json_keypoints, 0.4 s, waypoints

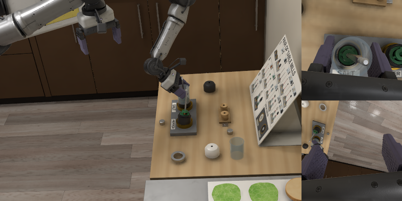R 524 34 1463, 0 0 -100, 0 -100 0, 94. L 204 458 947, 41 58 -71, 81 -58 0, 55. Base. Camera 1762 -337 2127, -76 31 -57, 44 89 -11
{"right": {"points": [524.5, 33.8, 1582.7, 524.5, 90.9, 1462.7, 524.5, -23.1, 1462.7]}, "left": {"points": [154.4, 389.1, 1031.7, 234.1, 436.7, 946.9, 173.3, 480.2, 947.2]}, "base": [0.0, 0.0, 0.000]}

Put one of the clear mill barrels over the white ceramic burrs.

{"right": {"points": [524.4, 33.8, 1582.9, 524.4, 90.8, 1462.8, 524.5, -23.2, 1462.9]}, "left": {"points": [154.6, 389.0, 1031.8, 243.5, 429.8, 946.8, 164.0, 486.8, 947.3]}}
